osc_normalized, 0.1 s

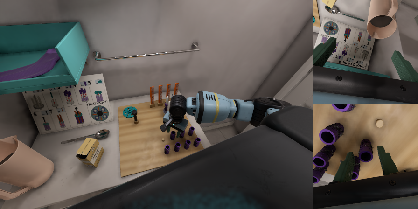R 386 -243 70, 0 0 -100, 81 59 0, 46. L 355 348 431, 42 0 -91, 0 100 0, 110. Base. Camera 91 -30 642, 65 -26 -71, -37 -93 0

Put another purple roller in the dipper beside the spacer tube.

[-0.002, 0.003, -0.008, 0.000, 0.000, 0.000, 0.17, 0.000, 0.000, 0.000, 0.000, 0.000, 0.000, -1.00, 0.000, 0.000, 0.000]
